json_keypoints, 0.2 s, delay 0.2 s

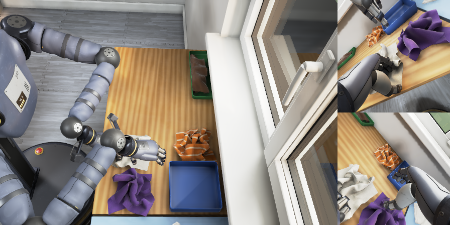R 551 -157 873, 0 0 -100, 95 32 0, 70, tips 15 4 125, 21 89 126, 4 89 125, -12 90 121, -27 91 108. L 407 -107 775, 2 0 -100, -100 -6 -2, 46, tips 14 -17 124, 21 -77 125, 4 -77 125, -13 -78 122, -27 -80 109. Base. Camera 577 -668 1846, 4 59 -80, 100 0 5
{"right": {"points": [550.5, -156.9, 993.5, 508.2, -171.8, 873.4, 593.4, -142.8, 873.6], "thumb": [15.2, 4.3, 124.8], "index": [20.8, 89.4, 125.5], "middle": [4.1, 89.4, 125.2], "ring": [-12.3, 89.7, 121.3], "little": [-27.5, 91.4, 108.5]}, "left": {"points": [404.7, -107.3, 895.3, 374.0, -109.2, 774.7, 439.6, -105.2, 775.9], "thumb": [14.4, -16.7, 124.3], "index": [21.1, -77.5, 125.4], "middle": [4.1, -77.5, 125.4], "ring": [-12.9, -78.5, 121.6], "little": [-27.4, -80.1, 109.1]}, "base": [0.0, 0.0, 0.000]}

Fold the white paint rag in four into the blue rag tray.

{"right": {"points": [550.7, -156.8, 993.4, 508.3, -171.6, 873.4, 593.7, -142.6, 873.5], "thumb": [15.3, 4.0, 124.8], "index": [20.7, 89.5, 125.5], "middle": [4.1, 89.6, 125.2], "ring": [-12.4, 89.5, 121.3], "little": [-27.4, 91.4, 108.6]}, "left": {"points": [404.4, -107.0, 893.4, 380.3, -108.4, 772.9, 433.0, -105.2, 773.9], "thumb": [15.5, -21.7, 124.3], "index": [21.1, -68.8, 125.4], "middle": [4.1, -68.8, 125.5], "ring": [-12.9, -69.9, 121.7], "little": [-27.3, -71.4, 109.1]}}
